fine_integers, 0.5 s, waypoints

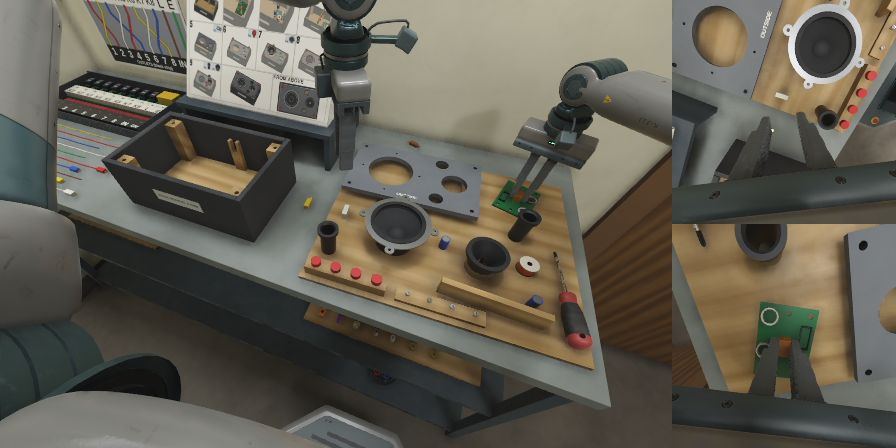R 756 -208 832, 0 0 -100, 33 94 0, 15. L 563 170 981, 0 0 -100, -87 -50 0, 36. Base. Camera 129 27 1327, 60 22 -77, 34 -94 0
75587,-20828,83194,-5317,-30947,55,1506,56305,17037,98070,-27212,15677,-35,3615,0,0,0

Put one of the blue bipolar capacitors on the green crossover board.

74642,-21493,87259,-8633,-30242,8,0,56048,13235,97307,-27211,15677,-25,3615,0,0,0
